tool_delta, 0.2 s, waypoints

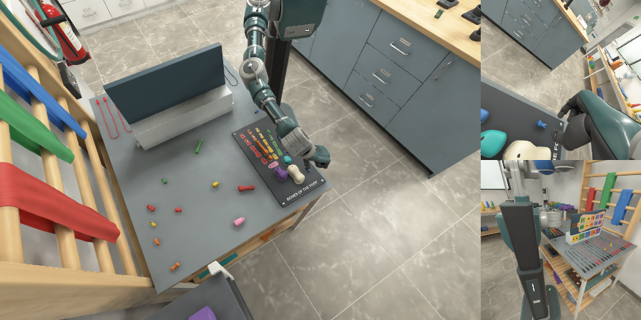R 269 820 427, 6 99 -16, 95 -1 31, 13, tips 15 27 124, 15 66 126, 6 44 74, -10 40 66, -21 39 60. Base. Camera 1692, -2 88 48, 100 2 0

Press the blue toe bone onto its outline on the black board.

R509490517494496480501t500500501i500501500m500500500r500501499l499500499 B500500500
